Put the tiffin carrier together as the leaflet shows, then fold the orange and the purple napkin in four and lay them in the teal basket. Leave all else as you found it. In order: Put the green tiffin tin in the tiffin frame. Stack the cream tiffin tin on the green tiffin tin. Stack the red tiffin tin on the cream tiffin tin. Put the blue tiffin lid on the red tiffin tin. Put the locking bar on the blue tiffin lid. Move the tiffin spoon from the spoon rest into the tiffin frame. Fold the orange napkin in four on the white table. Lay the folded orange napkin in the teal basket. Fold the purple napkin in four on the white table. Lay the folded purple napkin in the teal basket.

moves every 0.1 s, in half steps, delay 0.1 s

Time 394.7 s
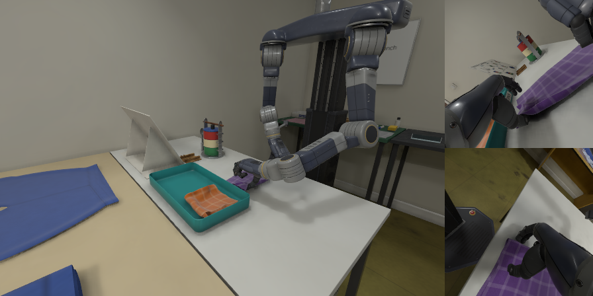C518 R561588460485597521556526421058t515510624i524583626m506583625r490541566l478539559e566541542 L520587428464586536550550430055t516486625i524416626m506417626r490460566l478460559e616539419

R505498495 L507508495t499519499e495504511
R508492489 L511504490t499519498
R512480484498500500500 L514492486496500499500t499519498
R514466484495500497500 L516476484491500493500
R510448488493500493500 L511452490486500488500
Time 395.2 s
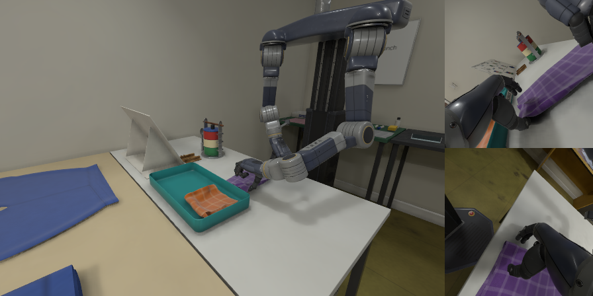C518 R563586458485597520556525421058t515510624i524583626m506583625r490541566l478539559e566542541 L522586426465587534551549429065t514497624i524416626m506417626r490460566l478460559e616540422

R504436497491504491500 L506436499482498484500t500492501
R492446503489512492500 L505442507484492484500t501486502
R484464504491520491500 L506458513490484483500t501487501
R479484505495528493500 L506480515496474484500
R476498503495534493500 L508496513502468488500t500497500
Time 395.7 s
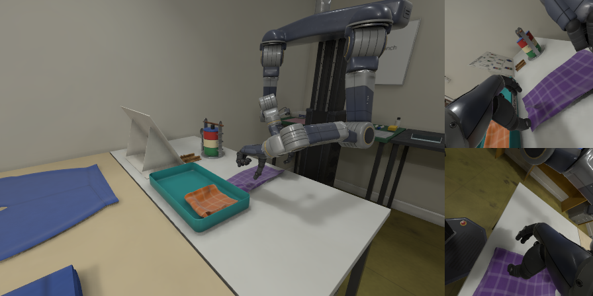C518 R563573456494599513550514415058t515510624i524583626m506583625r490541566l478539559e566542541 L524573425476595520561531427061t515493625i524416626m506417626r490460566l478460559e618541425

R474506504495536493500 L510504515505466489500
R474506504497536492500 L510504517504466487500
R474506504497536490500 L509504517504466487500
R474506504495536491500 L508506515505466489500
R473506506495536493500 L510506515505468489500
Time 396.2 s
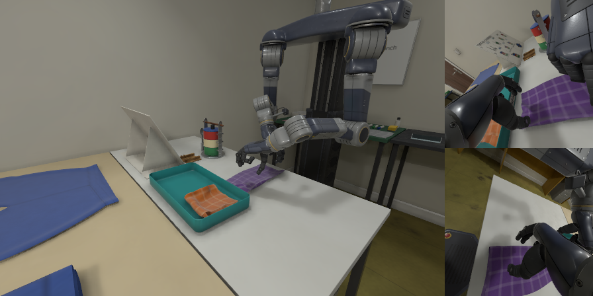C518 R556574457506599509520508402058t515510624i524583626m506583625r490541566l478539559e570540547 L526574428482597517584524452059t515490625i524416626m506417626r490460566l478460559e623543439

R475506506495536493500 L510504515504468487500
R475506506497536492500 L510504515504466487500
R474506504497536492500 L510506517504466487500
R470506504495534493500 L513506518506466487500
R464508505495534495500 L515508522506466489500
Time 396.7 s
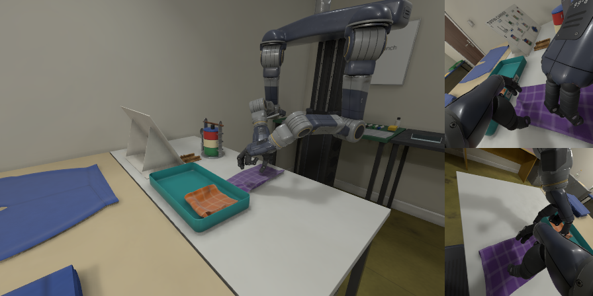C518 R549575458516599501486504401058t515510624i524583626m506583625r490541566l478539559e574538552 L529576432488598517597515482059t515490625i524416626m506417626r490460566l478460559e627542451

R453512509493536495500 L520510527507466491500e515482564
R441514509493536495500 L523512535509468491500
R437514509493534495500 L526514539509468493500e525474563
R439514509493532497500 L527516536507472493500e532474552
R454510507494524499500 L522512527505480495500e525480533
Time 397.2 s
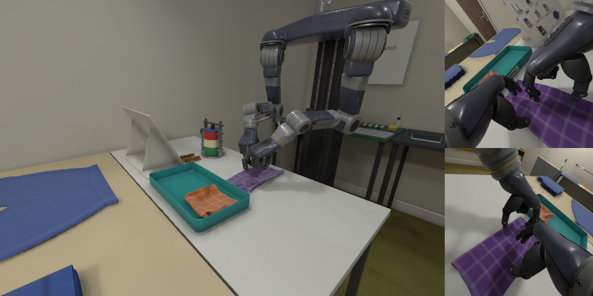C518 R534579459520597489454500411058t515510624i524583626m506583625r490541566l478539559e577537552 L535579440491597521599505515059t515490625i524416626m506417626r490460566l478460559e633536467

R472506504496514501500 L514506516504486497500e517488518
R488502502 L507502507
R496500501500502500500
R500500500
R502500500
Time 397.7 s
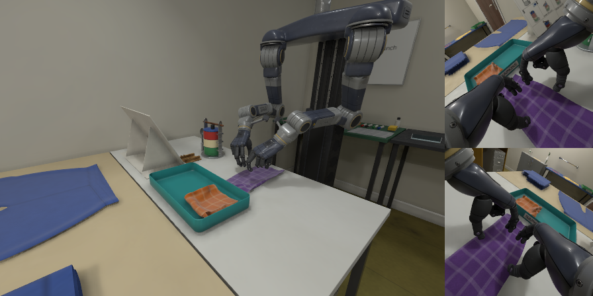C518 R527580460520597484443498418058t515510624i524583626m506583625r490541566l478539559e578538551 L538580445491597523596502526059t515490625i524416626m506417626r490460566l478460559e637533472

hold
L502500502
R504500499
L502502500
hold
hold
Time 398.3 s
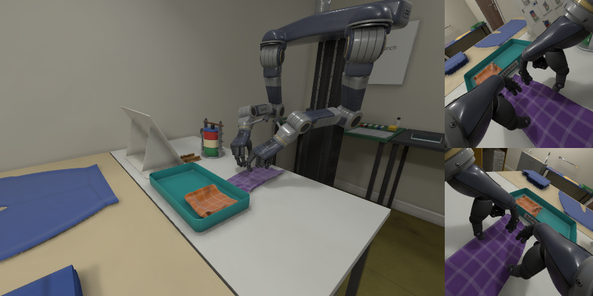C518 R527581460520597484443498418058t515510624i524583626m506583625r490541566l478539559e578538551 L538581445492597523597502526059t515490625i524416626m506417626r490460566l478460559e637533472

R502500498 L502500500
R503506495500496500500 L506506497502496500500
R507514491500492500500 L511514494502492500500e510496503
R508526487500488500500 L515526492500486500500e519494503
R510534482500486500500 L517534491500484500500
R508534485500488502500 L515536492500488500500
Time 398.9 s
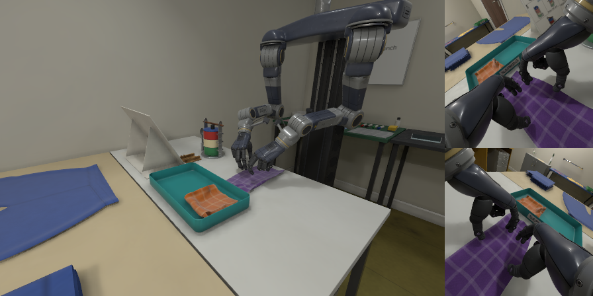C518 R528584458521597485448498415058t515510624i524583626m506583625r490541566l478539559e577538550 L540584443490597523595502532059t515490625i524416626m506417626r490460566l478460559e639533473

R505532491500492502500 L511532494498492500500
R504524497500496500500 L506524499
R502512500 L502514500
R502506502
Rm500501501 Lm500499500
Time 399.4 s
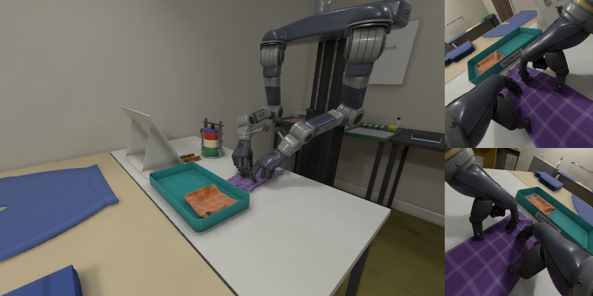C518 R529591455521597486454498411058t515510624i524583626m506583624r490541566l478539559e575539548 L541591442488597522592503538058t515490625i524416626m506417625r490460566l478460559e640531475

hold
hold
Rt500506501i500495500m500496501 Lt500495500i500505500m500505501
R502506502 L502506502t500496500
Rt500505500m500495500 Lt499496500i500505500
R504508501t499504500i500495500m500495501 Lt499496500i500505500m499506500
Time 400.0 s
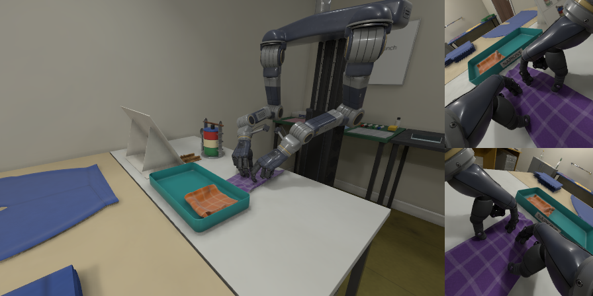C518 R529591455521597486453497412051t516514625i524579626m507580625r490541566l478539559e575539548 L541591442488597522592503538053t516487625i524421626m507419626r490460566l478460559e640531475

Rt499504500i500494500 L503508504t499496500i500505500
Rt499504500i500494500m500495501 Lt500496500i500505500m499506500
R503508504t500505500i500494500m500495500 Lt500496500i500506500m500505500
Rt500505500i500494500m499495500 L504508501t500495500i500506500m500505500
Rt500505500i500493500m499495500 Lt499495500i500506500m500505500
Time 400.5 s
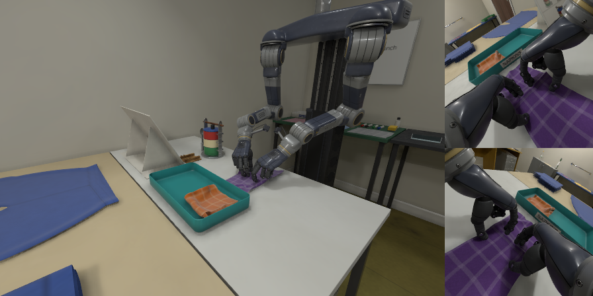C518 R529591455521597486454497412039t515519625i524570626m507575625r490541566l478539559e575539548 L541591442488597522592503538043t516484625i524429626m507423625r490460566l478460559e640531475

Rt500505499i500493499m499495500 Lt499495500i500506500m499505500
Rt499505499i500493499m500495500 L502508502t499495500i500506500m499505500
R503510504t499505500i500494500m500495500 Lt499494500i500506500m499505500
Lt499494500i500506500m499505500
Rt500504500i500495500m499496500 Lt499494500i500506500m499505500
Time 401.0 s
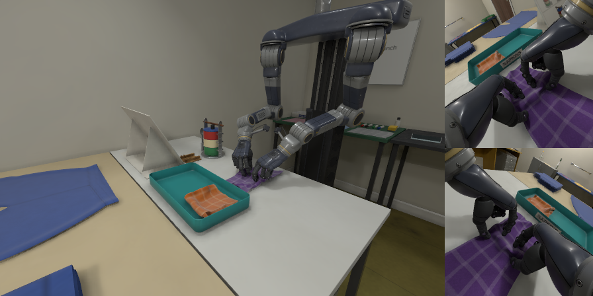C518 R529591455521597486454497412025t515526624i524560625m507570625r490541566l478539559e575539548 L541591442488597522592503538029t516477625i524439626m507426625r490460566l478460559e640531475

Rt500505500i500494500m499496500 Lt499494500i500506500m500505500
Rt500505500i500494500m499495500 L504510501502500498500t500494500i500507500m500506500
Rt500505500i500494500 Lt500494500i500507500
Rt500505500i500494499 Lt500493500i500508499m499506500
Rt500505500i499494499m499496501 Lt499493499i499506498
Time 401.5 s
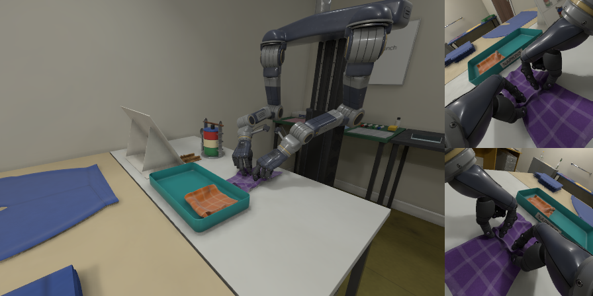C518 R529591455521597486454497411013t515532625i524552626m507568625r490541566l478539559e575539548 L541591442488597522592503538015t516469625i524448626m507429626r490460566l478460559e640531474

Rt500505500 Lt499493499m499506499
Rt500506499m499495500 Lt499493499m499506499
R503512506t500507499m500494500 Lt500498499m499506500
Rm500497500
Rt500507499m499500500 Lm499506500
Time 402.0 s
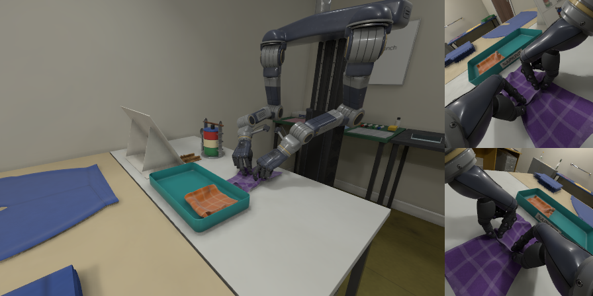C518 R529591454521597485454496411006t515536625i524549625m507565625r490541566l478539559e575539548 L541591442487597522592503538009t515467625i523452625m507433626r490460566l478460559e640531474

Rt501511496i498495498m499495498 Lm499506499
Rt503527488i495486494m499486495r500500497l501500498 L506510501m499506499
Rt505541477i493479489m498479491 Lm499506499
Rt507542474i493475487m499482492r500500497l501500497 Lm499505500
Rr500500497 Lm500505500
R499510504l500500498
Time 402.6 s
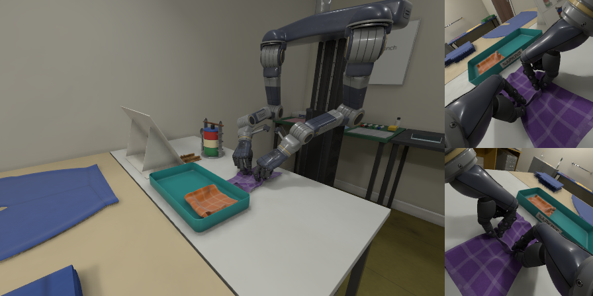C518 R530591455521597486454497411000t514541624i524551626m506557622r490540563l479539557e575539548 L541591442487597522592503538007t515467625i523453624m507437625r490460566l478460559e640531474

R501510504t507540475r500500497l500500498 Lm500505500
Rl500501498
Rr500500497l500501498 Lm499505500
Rl500501498
Rr499501498l500501498 Lm500505500
Rl500501498 Lt501489497i499504499m500503499
Rr500501499 Lt503472489i496511495m499511494r500499498l500500498
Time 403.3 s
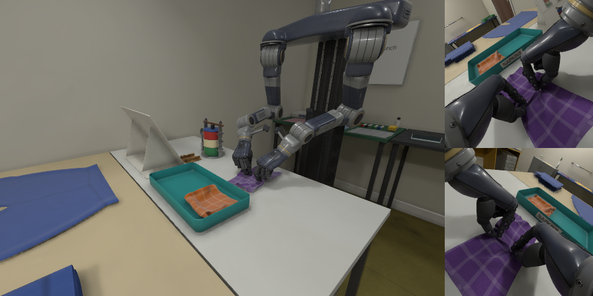C518 R529591455521597486454497411000t514542623i525550626m510556622r490541558l479541552e575539548 L541591442488597522592503538004t515468625i523454624m506443625r490460566l478460559e640531474

Rr500501499 Lt505458478i493519490m498518490r500500497
Lt506456474i491521488m498518489r500500497l501500497
Rr500501499 Lm498515491r500500497
Rr500501499 Lt506457475r500500497l501499498
Li491523487r500500497l500500498
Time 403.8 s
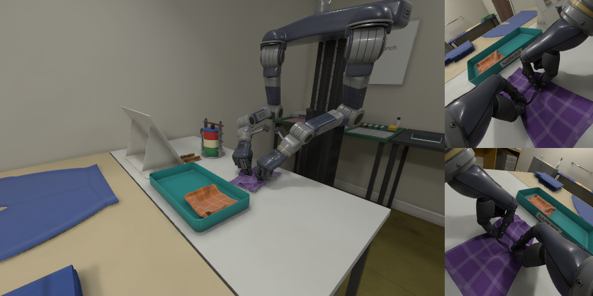C518 R529591455521597486454497411000t514542623i525550626m510556622r490542556l478542551e575539548 L541591442488597522592503538000t516463624i525451625m507448622r490460562l479460556e640531474

Lr500500497l500500498
Lt506457475m498516491l500500498
R501504506 L502502500r500499497l500499498
R501496506 L502494500l500499498
R501482504 L502480500l500499498e506500497
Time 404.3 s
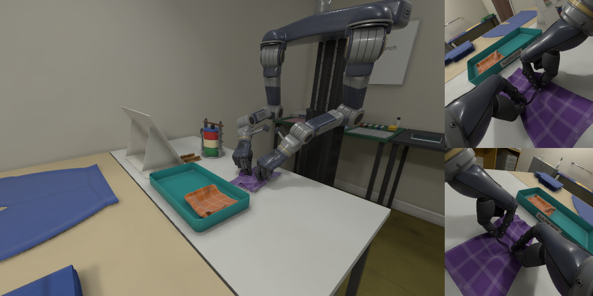C518 R529591455521597486454497411000t514542623i525550626m510556622r490543556l478542551e575539548 L541591442488597523592502538000t516463624i525450626m506448623r490460558l479460553e640532474

R500468502 L502468498r499499499e507500495
R500468502 L504470497l500499499
R500476502 L504478499r500498499
R498486502 L502488500
hold
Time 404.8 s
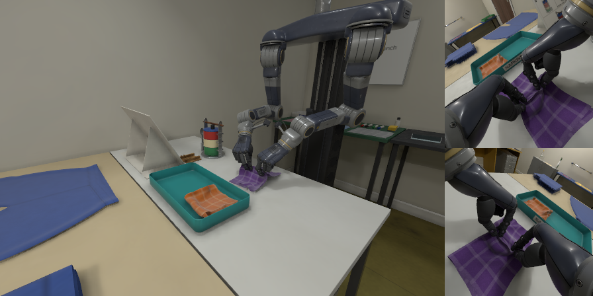C518 R530585455521597487454498411000t514542623i525550626m510556622r490543556l478542551e575539548 L542585442489597523592502538000t516462624i525450626m505449623r490458556l478458551e641531474

R498500502
hold
R500498502
R500490502 L502490498
R500476502 L502476498
R500456500 L500454500
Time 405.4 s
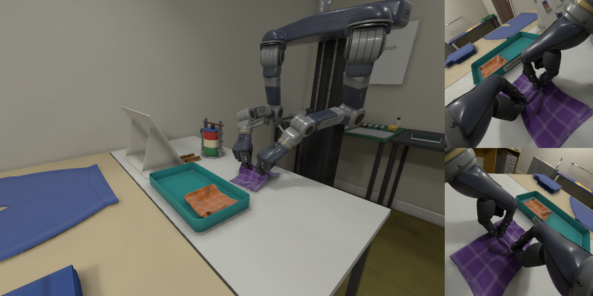C518 R530583455521597487454498411000t514542623i525550626m510556622r490543556l478542551e575539548 L541584442489597523592502538000t516462624i525450626m505449623r490457556l478458551e641531474

R498438500 L500436502
R496424501 L496426503
R492418501i491476487 L490420501
R484420502 L482418503t505460477i491524488m500514492e471522470
R475424506500500500500 L472422504500502502500t505459476
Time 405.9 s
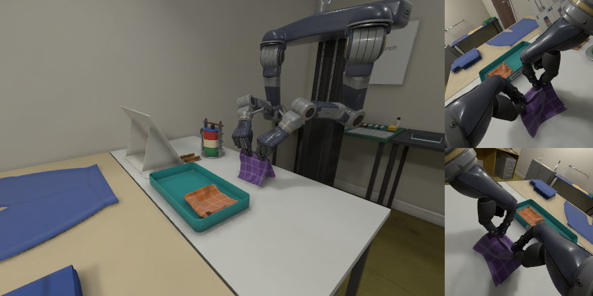C518 R528566455521597486453498412000t514542623i525550626m509556622r490543556l478542551e574540544 L540566443489597522592502538000t516462624i525450626m505449623r490457556l478458551e639533472

R457440508500502502500t508540475 L454440507503502504500t506457475i490525487m500515491
R439460511501504504500t507538477i491477488m496487494 L437460511503504506500t506457474
R433480512503504506500t507535480i492479489m496489494 L433482510501506506500
R435494511503504506500t506528487i493483492m497492497r499501499l500501499 L437498509501506504500
R435500513503504506500t505520491i495487494m498495498 L437504509503504506500e445496356
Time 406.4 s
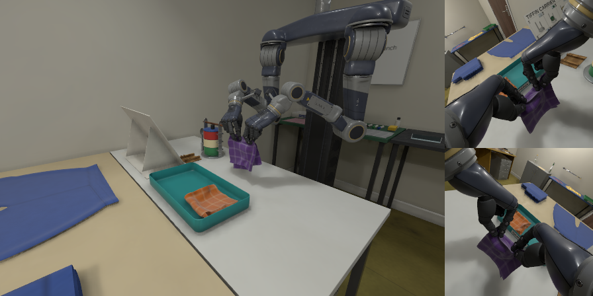C518 R515552458518597487451497413000t513543623i525550626m508557623r490543556l478542551e567542532 L526552445486596523593505536000t516463624i525451625m505450623r490457556l478458551e627542446

R425502515501506508500 L425504511503506508500e433482388
R413506513501506510500t505525488i493484493m499492496 L409504511503506510500e420472408
R411514501501506508500t506529485i492482491m499490495l500499501 L407510497503504510500e426470432
R417520484501504506500t507533482i492479490m499488494r500500501 L415518482503504506500t505456474
R429526468t508537478i491478488m499486493 L426526466501502504500
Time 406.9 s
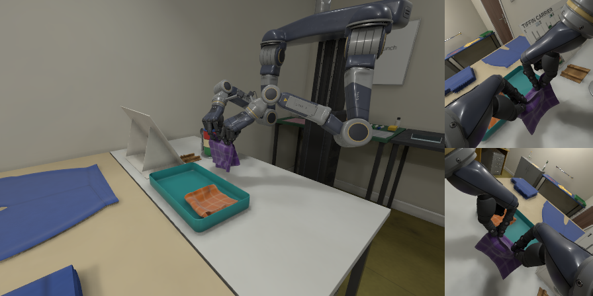C518 R493554460512599487448495415000t512543623i525550626m506557623r489543555l478542550e558542521 L504554446482595525594509531000t516463624i525451625m505450623r490457556l478458551e607537415

R437532459t509540475i490477488m499484492l501500500 L437530457
R445534455i490477487 L445534455501500504500
R450534459 L447536457
R452536462 L452536458
R454538464499502504500 L454536460
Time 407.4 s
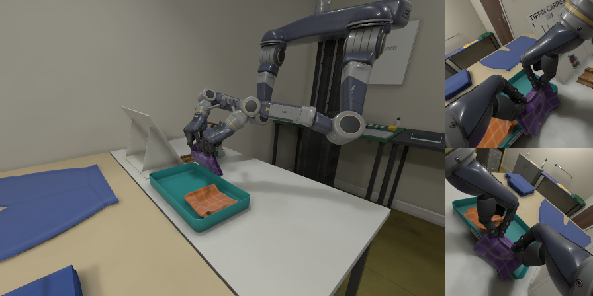C518 R475563449511599488447495415000t511545623i525549625m502556623r490543556l478542551e547538511 L486563436481595526595511530000t517462624i525450625m505450623r490457556l478458551e596531408

R455538466 L456538462499500504500e468478488
R457538468499500504500 L458538464e466478491
R459536468497500505500 L461538465499500504500e465480497
R461536469497500505500 L461538467497500505500e464480501
R464536473 L463536469
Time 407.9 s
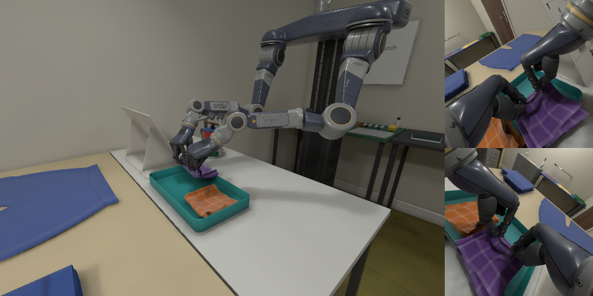C518 R463574439509599486447493415000t511545623i525549625m502556623r490543556l478542551e538534504 L473574426479595525595513530000t517462624i525450626m505450623r490457556l478458551e586525406

R466534473499502504500 L465536471499500504500
R468532474 L468534472
R468528476499500504500 L470530476
R473524478 L475526477498500502500
R475522481 L477522479
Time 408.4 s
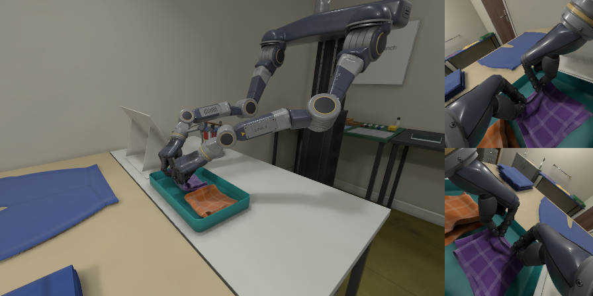C518 R453583431507599485447491415000t511545623i525549625m502556623r490543556l478542551e528527499 L463583418478594524594515530000t517462624i525450625m505450623r490457556l478458551e575518408

R482516486i490478488 L484516484
R489508492 L490512489
R497504496 L499508496
hold
R504500501t510539475
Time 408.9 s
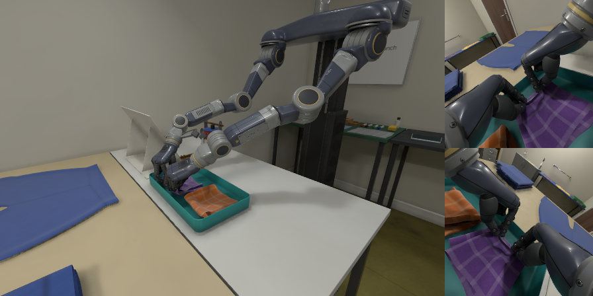C518 R447587428507599485447490415000t511545623i525549625m502556623r490543556l478542551e521520496 L458587414477594524594516530000t517462624i525450625m505450623r490457556l478458551e567514414

L506500501
hold
hold
hold
hold
hold
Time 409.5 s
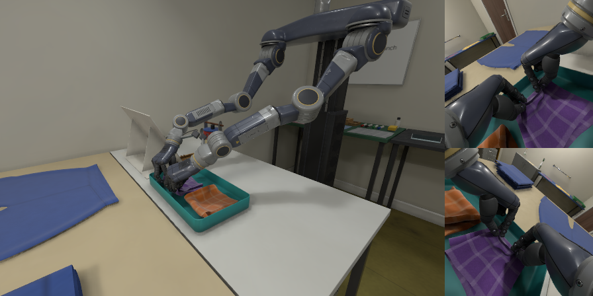C518 R448587428506599485447490416000t511545623i525549625m502557623r490543556l478542551e521520496 L458587414477594523594516530000t517462624i525450626m505450623r490457556l478458551e567514415

Rt509532481i492483491m503487493r500499501l500499501 Lt504463480i493518491m500510493r499500501l501501501
Rt506510494i497498498m503497498r500500503l500500503 Lt501484493i497503497m501498499r499501503l501502503
Rt504487501i498514500m502508502r500498508l501497505 Lt499506499i499487500m501486502r500501506l501503506
Rt503481502m501510502r500499505l501498504 Lt499513501i500484500m501484503r500502508l500501505
Rt503479502i499517499m501511502l500499503 Lt499517501i499484499m501485502l500501503
Rt500490501i500510500m501505501r500500502l500500502 Lt499509501i500493500m500494501r500502503l500500502
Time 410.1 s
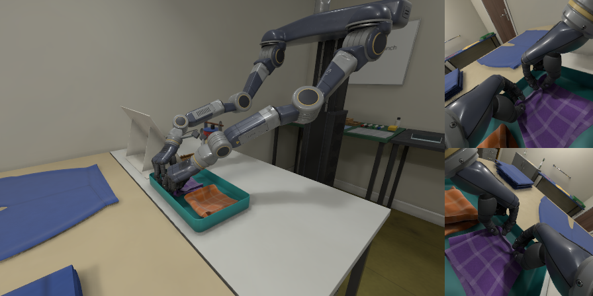C518 R448587428506599485447490416011t515535623i524559625m506563624r490541562l478539556e521520496 L458588414477594523594516530012t516466623i524439626m506438624r490459562l479461556e567514415

Rt500498500i500504500m500501500 Lt500502500m500498500r500500502
Rm500499500r500500502l501500502 Li500501500l501500502
R502494500 L504490501i500501500
R500486500r500499501l501500502 L504484501m500501500
R502468502 L506468501
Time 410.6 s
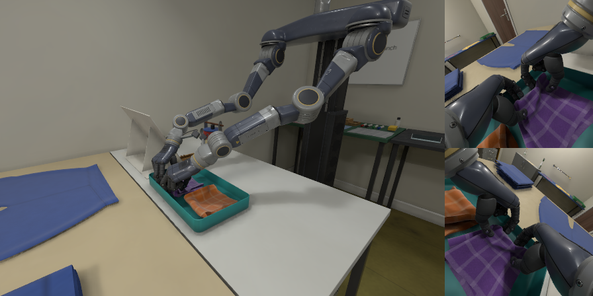C518 R448587428506599485447490416027t515526624i524568625m506568625r490541565l479539558e521520496 L458587414477594523594516530027t515474624i524432625m506432625r490460566l479461559e567514414

R507452505r500499501 L508450503
R514436510 L517434508
R520424515 L526422514e538502452
R531424530 L541424518e546508455
R539432545 L558432522
